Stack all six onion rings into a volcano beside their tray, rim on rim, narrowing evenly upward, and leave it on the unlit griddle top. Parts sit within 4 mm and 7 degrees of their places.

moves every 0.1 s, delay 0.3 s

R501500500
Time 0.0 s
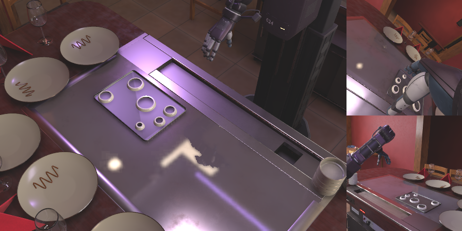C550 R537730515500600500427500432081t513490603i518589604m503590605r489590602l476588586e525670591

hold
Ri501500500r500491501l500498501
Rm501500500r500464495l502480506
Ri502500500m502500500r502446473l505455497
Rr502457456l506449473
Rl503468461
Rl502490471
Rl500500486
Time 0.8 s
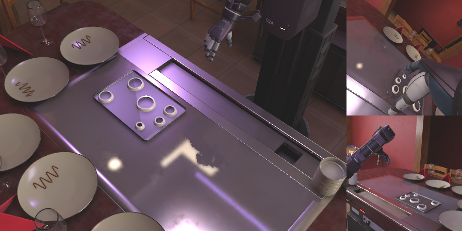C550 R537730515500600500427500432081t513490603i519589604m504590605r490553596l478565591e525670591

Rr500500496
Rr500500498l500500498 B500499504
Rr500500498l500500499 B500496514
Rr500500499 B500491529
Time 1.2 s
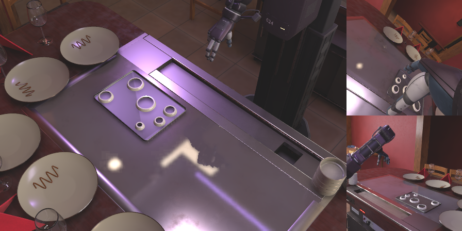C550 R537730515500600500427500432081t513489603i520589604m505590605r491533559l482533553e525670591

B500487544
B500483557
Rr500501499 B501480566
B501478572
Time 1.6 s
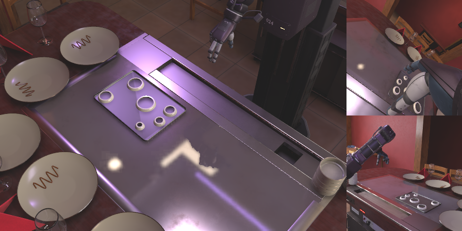C550 R540730513500600500430500429081t513489603i520589604m505590605r491533557l482532551e524670588

B501477577
B501477578
B502478575
B501479570
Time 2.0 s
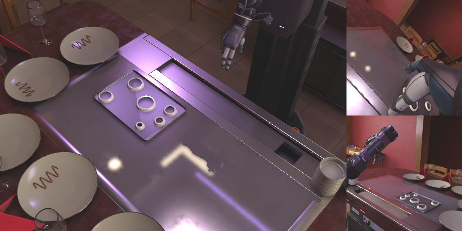C550 R549730505500600500444500417081t513489603i520589604m505590605r491534556l482532550e521670576

B501481562
R502499500 B500485551
B500489538
B500494523
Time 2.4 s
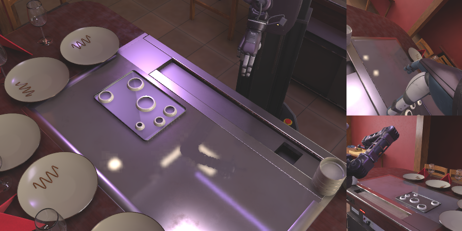C550 R563730497500600500463500407081t513489603i520589604m505590605r491534555l482532550e520670561

hold
hold
hold
hold
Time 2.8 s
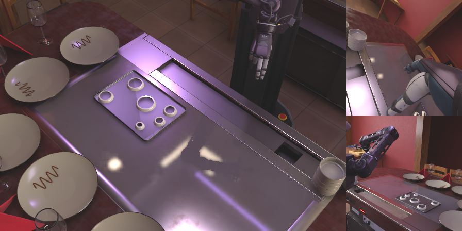C550 R571730495500600500474500404081t513489603i520589604m505590605r491534555l482532550e521670553

R493504503500501500500
R484510505500502500500
R472517508500503500500
R463521510500504500500
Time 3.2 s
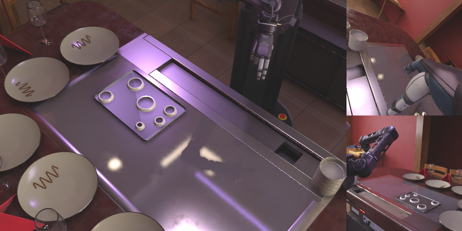C550 R571730495500600500474500403081t513489603i520589604m505590605r491534555l482532550e521670553

R454524513500505501500e466516519
R449526514500506501500e464519523
R447527515500506501500e463522527
R446528515500506500500e463526530
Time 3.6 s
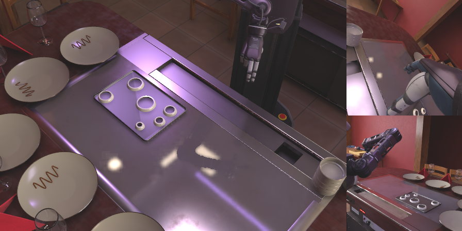C550 R562735497501600500471500404081t513489603i520589604m505590605r491534555l482532550e513673556

R445527515500506500500e464528534
R445527516500506500500e466532536
R446526515500506501500e467540537
R446527515500506501500e470544539
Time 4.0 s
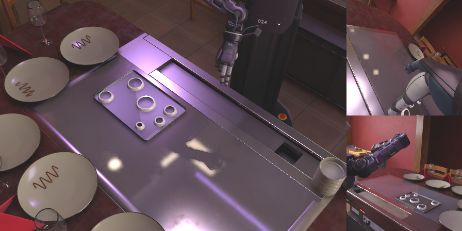C550 R542745502500600500464500407081t513489603i520589604m505590605r491534555l482532550e499681565

R445528515500506501500e475547540
R445528515500506501500e481545540
R446528515500506500500e486541541
R446529515500506500500e491538538
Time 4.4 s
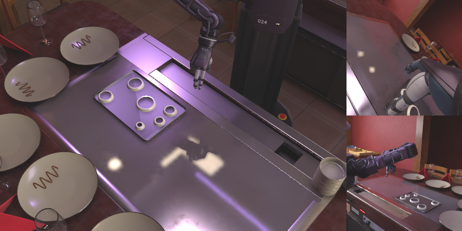C550 R521755508500600500457500410081t513489603i520589604m505590605r491534555l482532550e487695579

R448530515500506500500e495532534
R448532514500506501500e497526529
R449535513500506501500
R452536513500506501500
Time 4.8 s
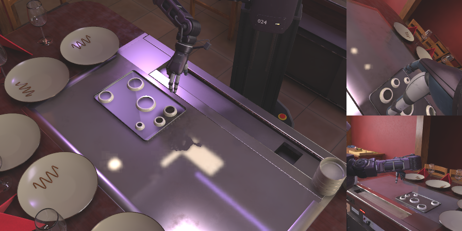C550 R500766514501600500450500413081t513489603i520589604m505590605r491534555l482532550e481711594

R459536511500506501500
R467534509500505501500
R479527506500504500500
R487521504
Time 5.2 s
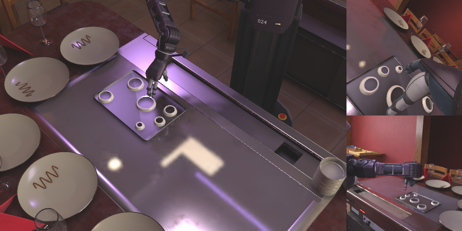C550 R481779519500600500444500417081t513489603i520589604m505590605r491534555l482532550e481719603

R494511502
hold
hold
hold
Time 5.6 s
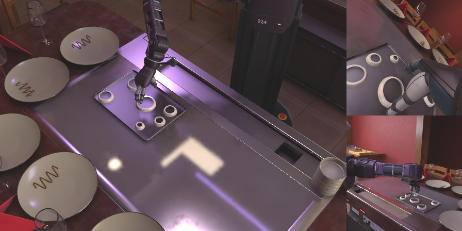C550 R471790522501600500439501421081t513489603i520589604m505590605r491534555l482532550e481721603

hold
hold
R502499499
hold
R502499499
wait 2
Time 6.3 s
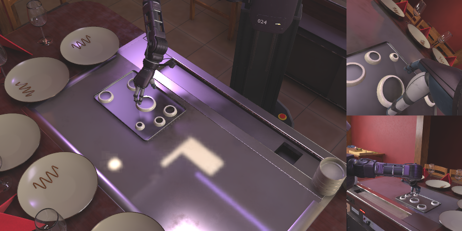C550 R470791522500600500439500421081t513489603i520589604m505590605r491534555l482532550e481721603

R500504500
R498509500
R497515499
R497518499
R498519499e501507493
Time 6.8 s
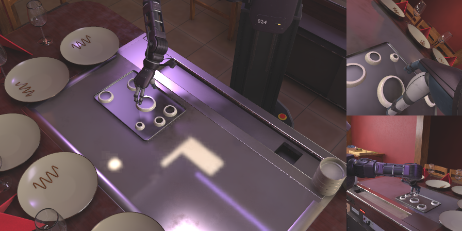C550 R470792522500600500439500421081t513489603i520589604m505590605r491534555l482532550e481721603

R500518500
R501514500
R501510500
hold
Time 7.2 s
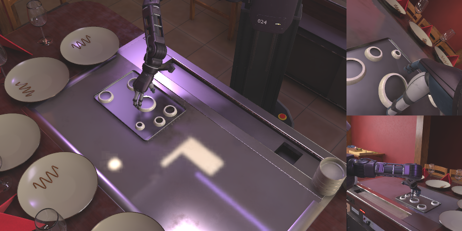C550 R469798522500600500439501421081t513489603i520589604m505590605r491534555l482532550e481722600

hold
hold
Rt500505501i500494501m500494500
Rt500512501i500492501m500488500
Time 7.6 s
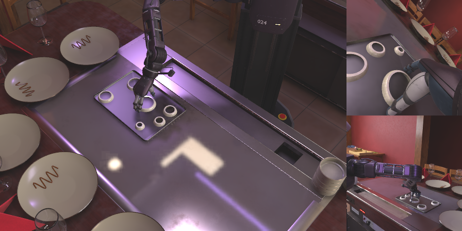C550 R469802522500600500439500421081t513489603i520589604m505590605r491534555l482532550e481724598

Rt500508501m500488500
Rt500505500i500495500m500495500
Rt500505501i500499500m500499500l501500499
Rt500510502i500498501m500498500r500500498l501500498
R501499500
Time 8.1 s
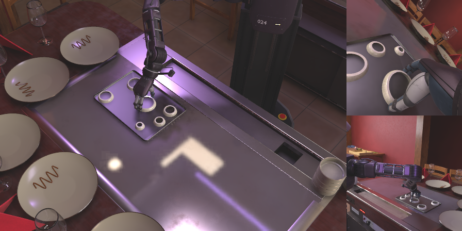C550 R469802522500600500439500421074t513496604i520582605m505582605r491534555l482532550e481724598

R501494500t500510501i500495501m500495500r500500497l501500498
R502489499i500494501m500494500l501500498
R507482494r500500498
R514480486500501501500r500500498l500500498
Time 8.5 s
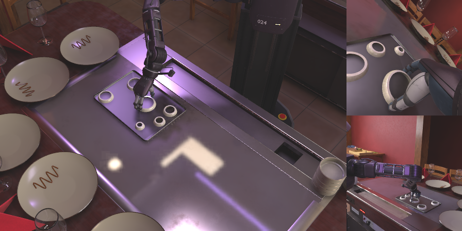C550 R469802522500600500439500421073t513497605i520582605m505582605r491534554l482533549e481724598

R525484474500502500500
R534490464r500500498l500500498
R540496458500502500500
R543499457
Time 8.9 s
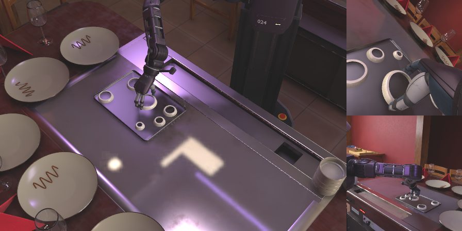C550 R471797520500600500439500421072t513497604i520581606m505582605r492534552l483533547e481723599

R543500456500502500500
R543499457500502500500r500501499l500501499
R542499457500502500500e520500447
R541500459500502500500
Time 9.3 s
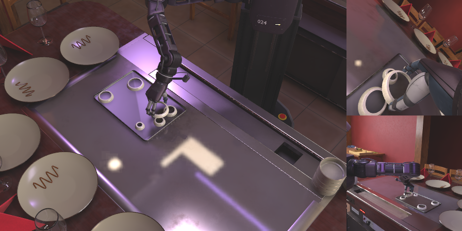C550 R484795505500600500437500422072t513497604i520581606m505582605r492534550l482533545e482722583

R535505464
R529510472499501500500i499496500r500501499l500501500
R518513482499501501500
R510513491
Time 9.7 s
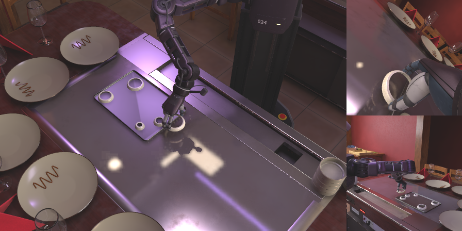C550 R500795489500600501435501424072t513497604i520581606m505582605r492534549l482534544e489723563

R504509497
R502504500
hold
hold
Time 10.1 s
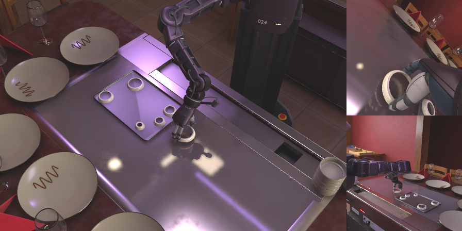C550 R507799480500600500434500425072t513497604i520581605m505582605r492535548l482534544e495726553

hold
hold
hold
R500499502
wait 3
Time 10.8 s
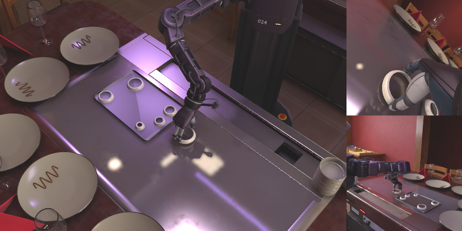C550 R508800480500600500434500425072t513497604i519581605m505582605r492535548l482534544e496727553

R502503499
R503507499
R503508499
R503506500
R502503500
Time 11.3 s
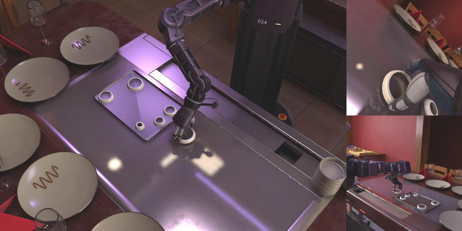C550 R507801480500600500434500425072t513497604i519581605m505582605r492535548l482534544e495727553

hold
hold
Rt500507501i500497501m500496500
R501499501t500502500i500499500m500499500
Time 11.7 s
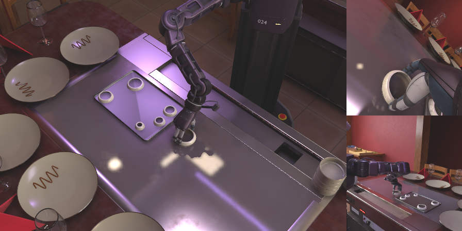C550 R508803480500600500434500425072t513497604i519581605m505582605r492535548l482534544e496729552

R501498501t500499500i500501500m500501500
R501497501t500497500i500503500m500503500
R501492500t500495500m500505500
R500487502i500504500m500505500r500499503l500499502
R494482510500499500500m500503500r500499504l501498503e490488512
R486481520500497500500r500499503e483485524
R476485533500495500500r500500502l501499502e476485538
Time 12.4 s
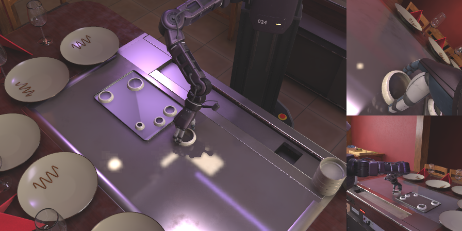C550 R508802480500600500434500425079t512493604i520585605m505585605r492535548l482534544e496729553

R469491542500494500500r500500502
R466497549500493500500l500500502
R464498550500493500500r500500502
R464500550501493500500
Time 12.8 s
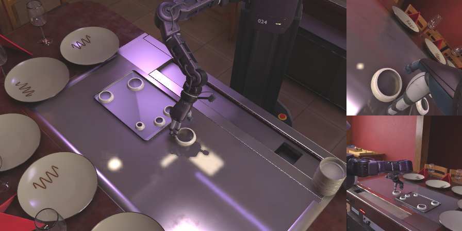C550 R503796486500600500436500423081t512491604i520587605m505588605r492534552l483532547e491724560

R464500550501493500500r500500502l500500501
R464500550500493500500
R465500550500493500500
R464501550500493500500
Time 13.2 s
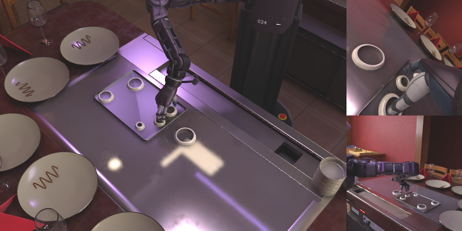C550 R490795505500600500443500418081t512491604i520587605m505588605r492534554l482532549e482723582

R464501550500493500500
R463501549500493500500
R464502548501493500500
R468502543501493500500
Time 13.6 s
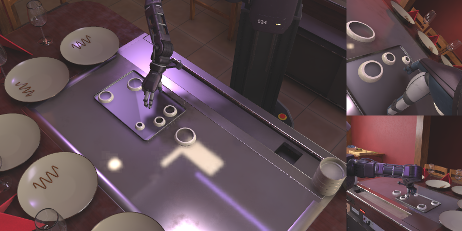C550 R476796523500600500452500413081t512491604i520587605m505588605r492534556l482532550e481723605

R473502538500494500500
R480502528
R486503519500497501500
R493502510
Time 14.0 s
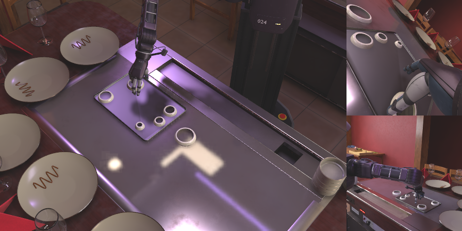C550 R463796541500600500459500409081t512491604i520587605m505588605r492534556l482532550e484723622

Re501502501
hold
hold
hold
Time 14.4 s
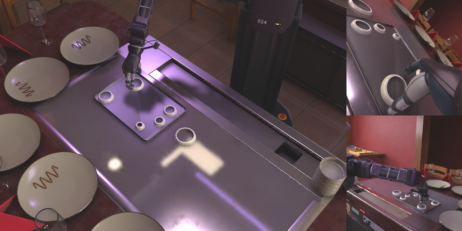C550 R457797550500600500464500407081t512491604i520587605m505588605r492534556l482532550e486723627

R501506498
R502512497
R502514497
R501512498
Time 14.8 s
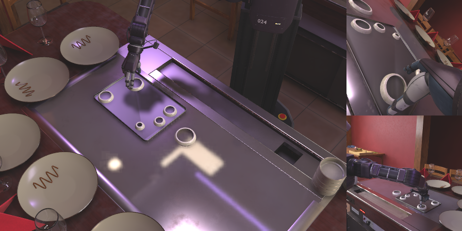C550 R457797550500600500464500407081t512491604i520587605m505588605r492534556l482532550e486723627

hold
R501503500500500500500
hold
hold
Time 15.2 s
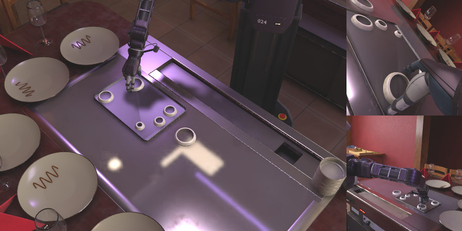C550 R457802549500600500464500407081t512491604i520587605m505588605r492534556l482532550e485723625

hold
hold
hold
R502500498
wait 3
Rt500508501i500495500m500494500
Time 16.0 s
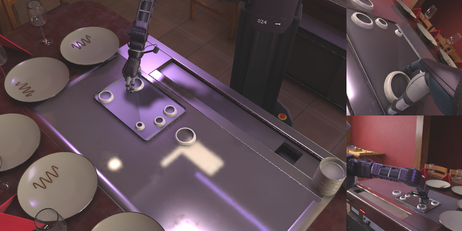C550 R457803549500600500464500407081t512491604i520587605m505588605r492534556l482532550e485723624

Rt500514501i500488500m500488500
Rt500513500i500489500m500488500
Rt500503500i500499500m500499500
Rt500504501m500501500r500500499
Rt500506501i500499501m500499500r500500497l500500498
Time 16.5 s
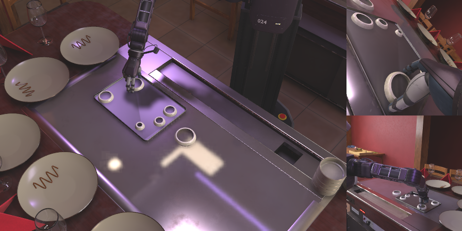C550 R457803549500600500464500407070t513498605i520581606m505582605r492534556l482532550e485724624

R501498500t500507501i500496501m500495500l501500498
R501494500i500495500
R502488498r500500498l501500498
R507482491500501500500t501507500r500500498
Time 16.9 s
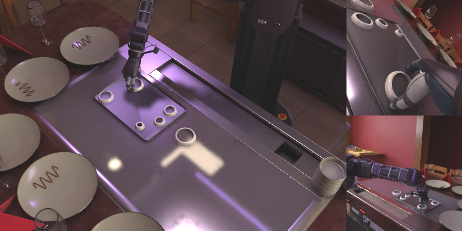C550 R457803549500600500464500407067t513501605i520580606m505581605r492534555l482532549e485724624

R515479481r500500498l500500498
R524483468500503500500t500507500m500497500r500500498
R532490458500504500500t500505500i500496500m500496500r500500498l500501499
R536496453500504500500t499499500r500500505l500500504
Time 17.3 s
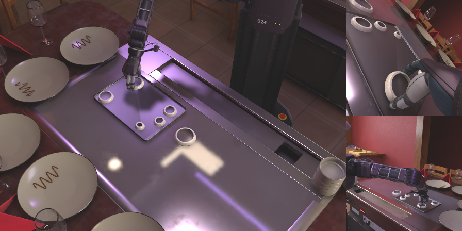C550 R457799548500600500463500407063t513502605i520577605m505578605r492534552l483532547e486723625

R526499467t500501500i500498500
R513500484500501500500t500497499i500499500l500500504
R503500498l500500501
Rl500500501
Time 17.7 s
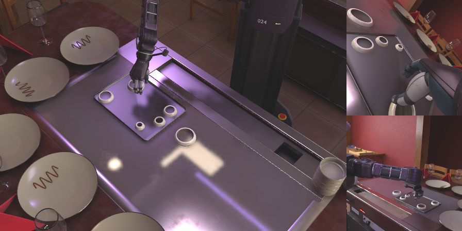C550 R468795535500600500459500409051t513509605i520573605m505573605r492534551l483533546e483723617

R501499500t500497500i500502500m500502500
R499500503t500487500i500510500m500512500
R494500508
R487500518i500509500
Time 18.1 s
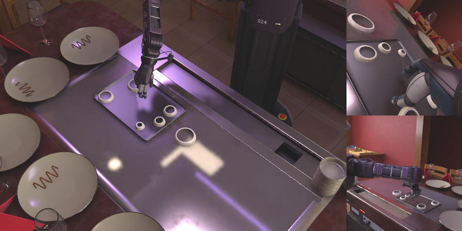C550 R470795531500600500459500409053t513507604i520572605m505572605r492534556l482532550e482723613

R481500526
R477501531
R476503533
R479505528
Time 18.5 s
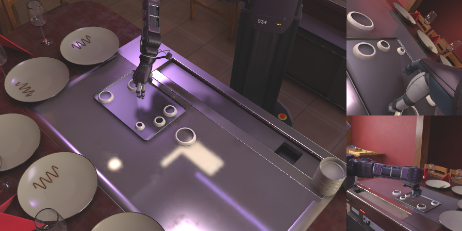C550 R468795533500600500459500409076t513494604i520582606m505583605r492534556l482532550e483723616

R485507521
R492506511
hold
hold
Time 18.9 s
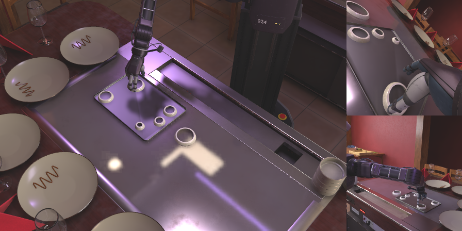C550 R460796545500600500459500409078t513494604i520584606m505584605r492534556l482532550e485723624

hold
R501505500
R501511500
R501513500
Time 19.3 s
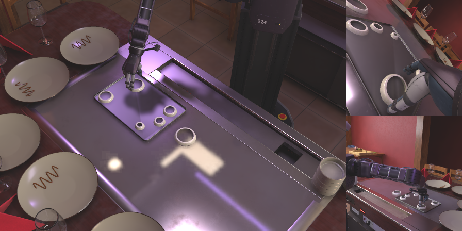C550 R457798548500600500459500409078t513494604i520584606m505584605r492534556l482532550e486722625

R501511499
R502506499
hold
hold
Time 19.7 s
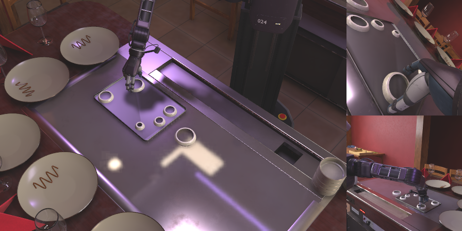C550 R457801548500600500459500409078t513494604i520584606m505584605r492534556l482532550e485723624

R501500500
hold
Rt500513500i500489500m500488500
hold
Ri500491499m500494500
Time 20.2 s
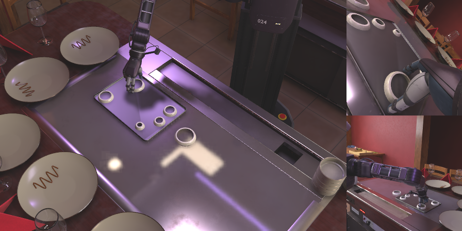C550 R457802548500600500459500409078t513494604i520584606m505584605r492534556l482532550e485723623

Rt500502501i500504500m500501500
Rt500507501i500502501m500498500r499500498l500501498
Ri500500501l500500498
R501497500i500497500m500495499r500500497l501500498
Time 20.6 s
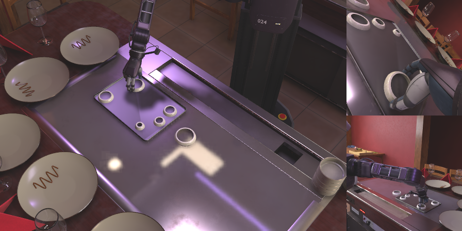C550 R457802548500600500459500409064t513500604i520577605m505577605r492534556l482532550e485723623

R501491500l501500498
R504485495m500495500r500500498
R510480487500501500500t500507500m500495500r500500498l500500498
R520482475500502500500r500500498l500500498
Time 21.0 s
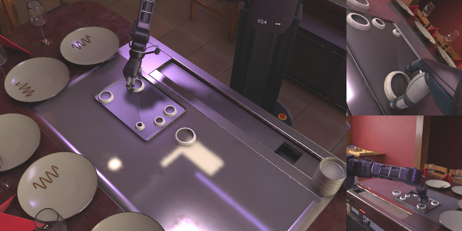C550 R457802548500600500459500409064t513501605i520579606m505578605r492534553l482533548e485723623

R528488463500503500500
R535494454500503500500t500508500i500497500m500494500r500500498l500501498
R538498450500503500500
R538499450500504500500
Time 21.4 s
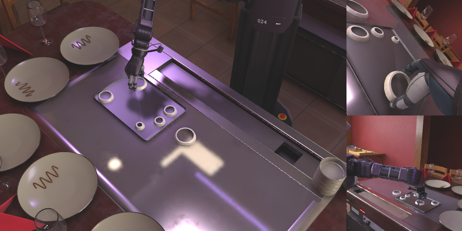C550 R462796543500600500457500410064t513501605i520579606m505578605r492534551l482533546e485722624

R539500450500504500500
R539500450500504500500r500501499l500501500e497500444
R539500450500504500500e501498443
R538499450500504501500
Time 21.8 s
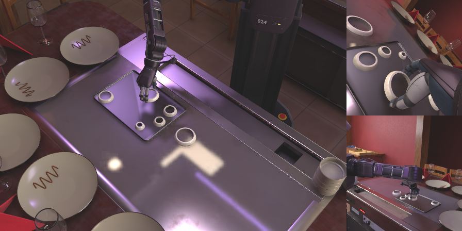C550 R475795524500600500453500412064t513501604i520578605m505577605r492534549l482534544e481723609

R538500451500504500500
R538499450499503500500
R538499451500503500500
R536500454500503500500e521502447
